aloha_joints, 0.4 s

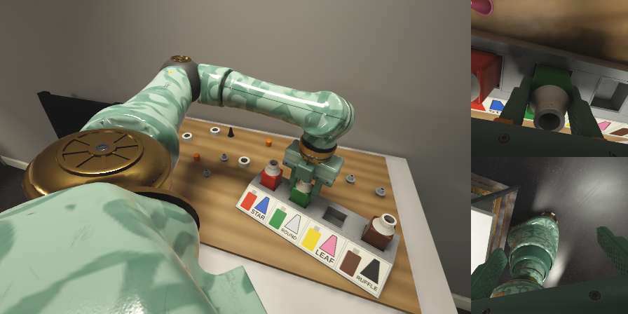R joints 143 70 -112 123 -109 123 -158, 366 -319 267, 0 1 -100, -22 -98 -1, 110. L joints 87 68 -87 120 116 -104 111, 413 311 76, 0 1 -100, 43 -90 0, 41. Torso joints 314. Base. Head 63 42. Camera 113 75 497, 33 66 -67, 89 -45 0
[1.518, 1.180, -1.512, 2.087, 2.016, -1.822, 1.931, 0.37, 2.490, 1.226, -1.954, 2.149, -1.903, 2.144, -2.755, 1.00, 0.314, 0.000, 0.000, 0.000, 1.104, 0.732]

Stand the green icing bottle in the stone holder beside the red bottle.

[1.520, 1.182, -1.512, 2.093, 2.018, -1.824, 1.936, 0.51, 2.490, 1.226, -1.954, 2.149, -1.904, 2.145, -2.755, 1.00, 0.314, 0.000, 0.000, 0.000, 1.104, 0.732]
